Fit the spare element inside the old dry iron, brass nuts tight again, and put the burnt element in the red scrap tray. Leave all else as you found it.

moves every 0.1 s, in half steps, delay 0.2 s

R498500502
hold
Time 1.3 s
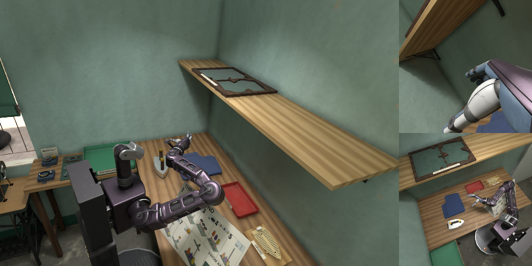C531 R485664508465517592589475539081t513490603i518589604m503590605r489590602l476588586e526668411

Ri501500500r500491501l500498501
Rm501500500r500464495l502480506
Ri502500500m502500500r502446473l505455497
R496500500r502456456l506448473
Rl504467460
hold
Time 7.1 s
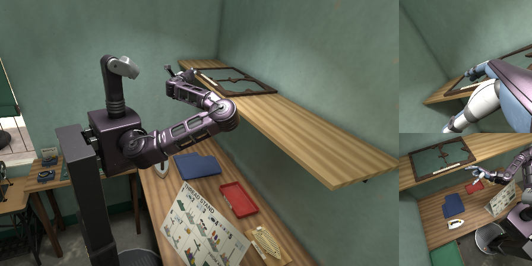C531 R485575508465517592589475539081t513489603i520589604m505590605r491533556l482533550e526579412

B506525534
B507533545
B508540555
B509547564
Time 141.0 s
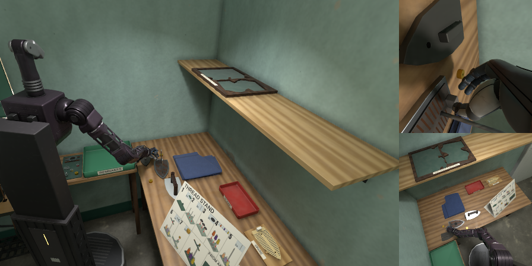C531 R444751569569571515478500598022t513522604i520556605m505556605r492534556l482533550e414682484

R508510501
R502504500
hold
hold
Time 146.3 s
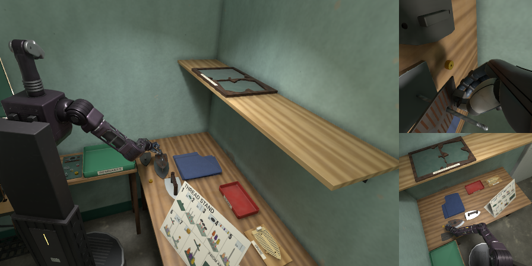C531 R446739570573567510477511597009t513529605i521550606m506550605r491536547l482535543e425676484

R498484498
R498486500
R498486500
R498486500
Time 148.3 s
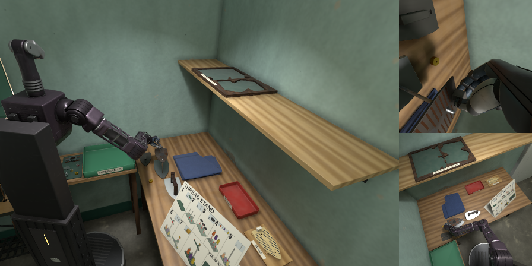C531 R446726570573567510477511597009t513529605i521550606m506550605r491536547l482535543e431670481

R498484500
R498484500
R498486498
R498486498
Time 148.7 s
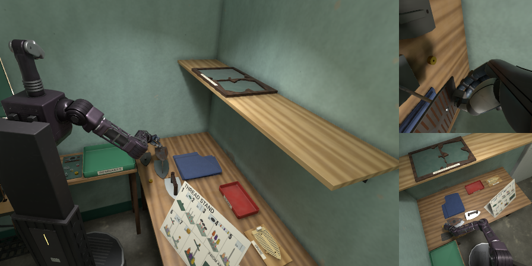C531 R446724570573567510477511597009t513529605i521550606m506550605r491536547l482535543e432669481

R498490500
R498494500
hold
hold
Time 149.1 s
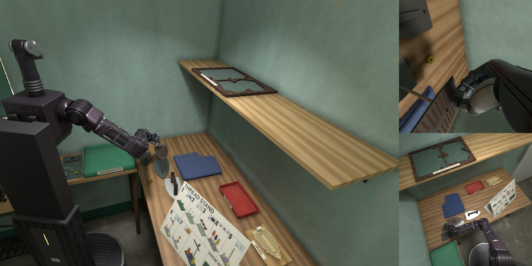C531 R446722569573567510477511597009t513529605i521550606m506550605r491536547l482535543e433669481

hold
hold
R498482500
R498464500
R498444500
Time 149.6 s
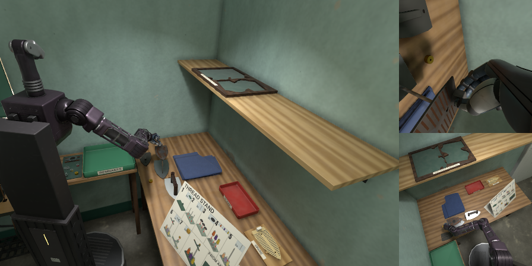C531 R446721570573567510477511597009t513529605i521550606m506550605r491536547l482535543e433668481

R498434498
R498440498
R498454498
R498476500
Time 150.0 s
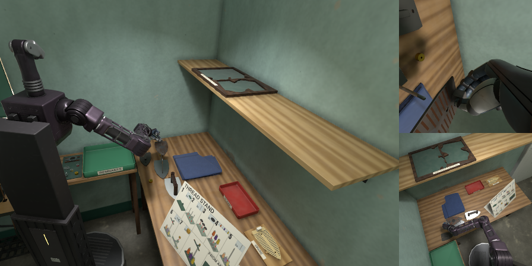C531 R446709569573567510477511597009t513529605i521550606m506550605r491536547l482535543e438663480

hold
R498498500
hold
hold
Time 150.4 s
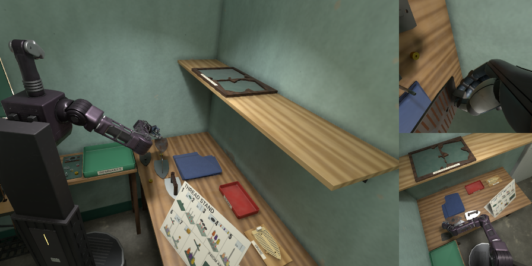C531 R446707570573567510477511597009t513529605i521550606m506550605r491536547l482535543e438662480

hold
R498496498
Re508500501
Rt501521491e510506503
Re512512503
Re510514501
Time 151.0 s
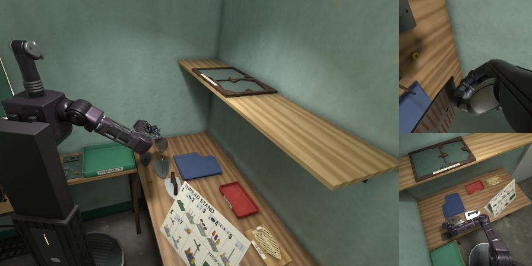C531 R446706569573567510477511597009t513529605i521550606m506550605r491536547l482535543e439662480

R498496500e510518501
Re512520503
Re512522503
Re512522503
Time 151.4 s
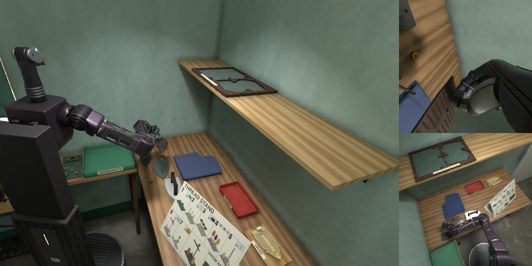C531 R446706569573567510477511597009t513529604i521551606m506551605r491536547l482535543e442666480

Re512522503
Re512524503
R498498500e510524503
Re508524503
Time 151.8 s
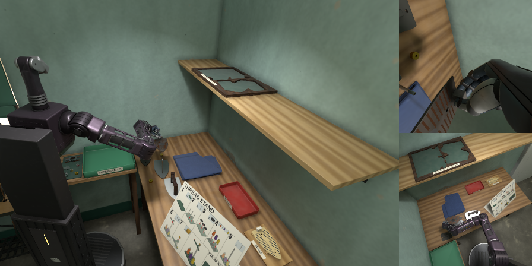C531 R446706569573567510477511597009t513529604i521551606m506551605r491536547l482535543e444671481

Re508524503
Re508524503
Re508520503
R498500498e506516503
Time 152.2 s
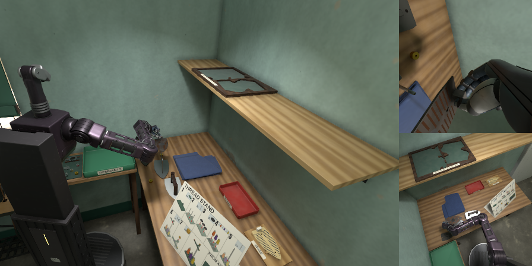C531 R446706570573567510477511597009t513529604i521551606m506551605r491536547l482535543e445676482

Re504512502
hold
R498500500
hold
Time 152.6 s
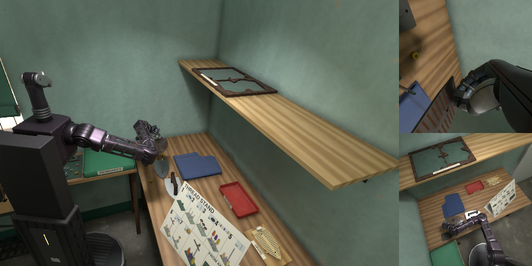C531 R446706569573567510477511597009t513529604i521551606m506551605r491536547l482535543e446678482

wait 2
Re506490501
R496498500e515468504
Re519450506
Re517446506
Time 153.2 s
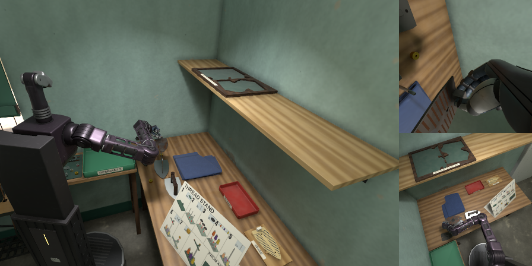C531 R446707570573567510477511597009t513529604i521551606m506551605r491536547l482535543e447676483

R498500498e515450504
Re511456507
Re509462505
Re507464505
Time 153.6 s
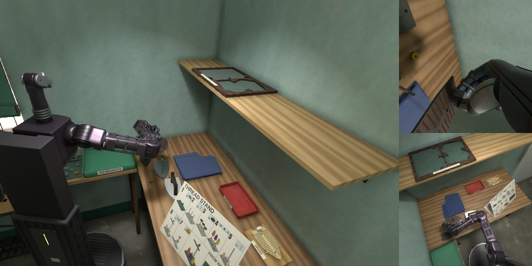C531 R446707570574567510477511597009t513529604i521551606m506551605r491536547l482535543e450666484

Re505466507
Re505468505
Re503470508
Re503472506
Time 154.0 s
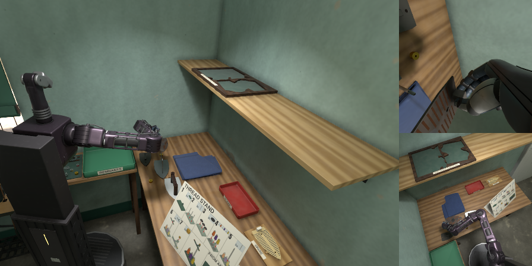C531 R446706570574567510477511597009t513529604i521551606m506551605r491536547l482535543e451660486

Re502476504
Re501474508
Re501474508
Re501472508
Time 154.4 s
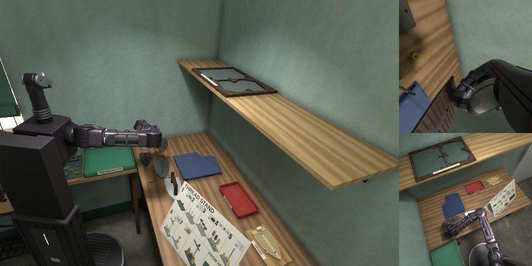C531 R446707570573567510477511597009t513529604i521551606m506551605r491536547l482535543e452655487

Re501474508
hold
hold
hold
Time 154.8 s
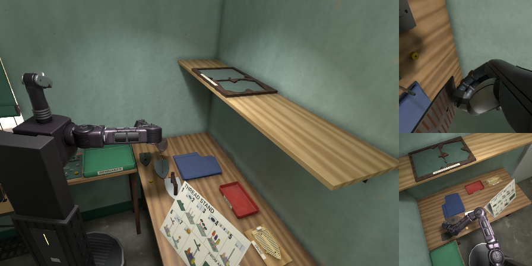C531 R446707570573567510477511597009t513529604i521551606m506551605r491536547l482535543e451650489

R498498498t502520492
hold
hold
B499499500
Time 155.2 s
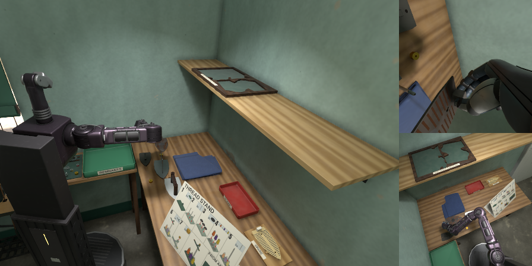C531 R446707570573567510477511597009t513529605i521551606m506551605r491536547l482535543e451650489

B496495501
B492488503
B487481505
B482474506
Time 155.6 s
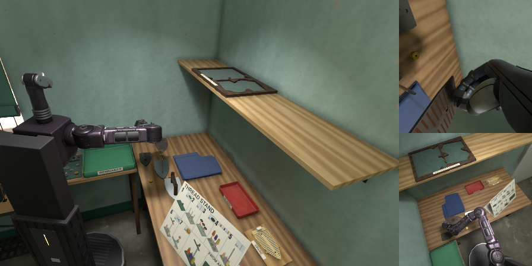C531 R447706569574567510477511597009t513529605i521551606m506551605r491536547l482535543e453650487

B477467507
B473461509
B469456510
B467452511
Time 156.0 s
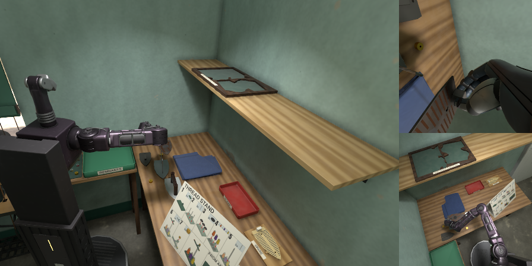C531 R457707562573567511475511596009t513529605i521551606m506551605r491536547l482535543e466650479

B465448512
B462445513
B461443513
B460443513
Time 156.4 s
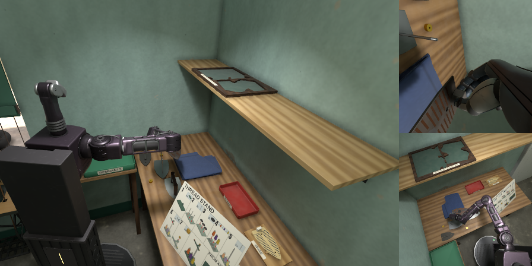C531 R473707550573567514472511595009t513529605i521551606m506551605r491536547l482535543e486650467

B460443513
B460442514
B461443513
R500500500 B463446512
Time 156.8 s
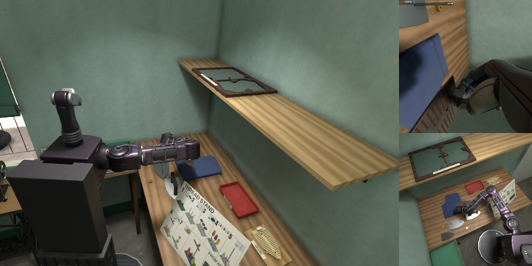C531 R493706536572567517468511594009t513529605i521551606m506551605r491536547l482535543e509650455

B466450511
B468454511
B472460510
B475464508
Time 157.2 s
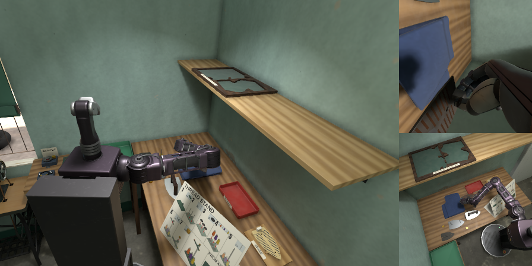C531 R512707525571567519465511593009t513529605i521551606m506551605r491536547l482535543e530650444

B480471507
B484477505
B489484504
B494491502
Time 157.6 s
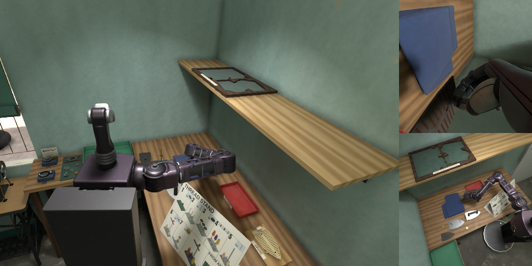C531 R524707518571567521462511592009t513529605i521551606m506551605r491536547l482535543e542650439

hold
hold
hold
hold
